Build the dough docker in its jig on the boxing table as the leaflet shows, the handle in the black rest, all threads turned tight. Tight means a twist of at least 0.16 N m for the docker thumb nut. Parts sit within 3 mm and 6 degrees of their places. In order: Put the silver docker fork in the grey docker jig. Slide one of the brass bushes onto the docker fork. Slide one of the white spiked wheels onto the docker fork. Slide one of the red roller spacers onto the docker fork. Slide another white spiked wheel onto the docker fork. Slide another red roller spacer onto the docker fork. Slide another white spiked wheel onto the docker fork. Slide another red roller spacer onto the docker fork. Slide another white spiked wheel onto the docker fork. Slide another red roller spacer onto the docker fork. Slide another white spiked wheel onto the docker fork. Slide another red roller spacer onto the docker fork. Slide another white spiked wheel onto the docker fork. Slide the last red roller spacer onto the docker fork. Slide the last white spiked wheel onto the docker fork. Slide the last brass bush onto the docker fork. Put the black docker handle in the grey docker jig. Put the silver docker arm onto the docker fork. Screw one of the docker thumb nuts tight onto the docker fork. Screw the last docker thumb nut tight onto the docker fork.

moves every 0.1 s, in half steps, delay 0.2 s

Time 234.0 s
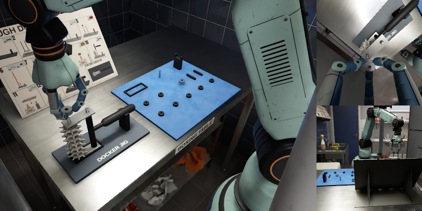C541 R446598358500600500587500450021t500482646i516509646m484509646e528508343

hold
hold
R501506506
R501510513
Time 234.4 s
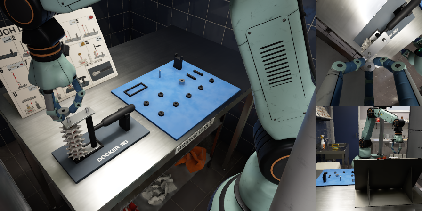C541 R445598357500600500587500450021t500482646i517510646m484509646e527509343

R500512514
R500510514
R499510509
R500510504
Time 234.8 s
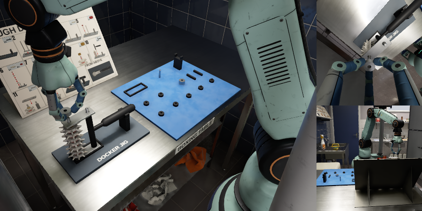C541 R445600359500600499587500450021t500482646i517510646m484509646e527509344

R500512500
R500512496
R499514497
R500514500
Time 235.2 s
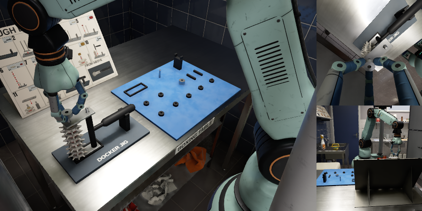C541 R445602360500600499587500450021t500482646i517510646m484509646e526509344

R500510500
hold
hold
R500502500500516500500
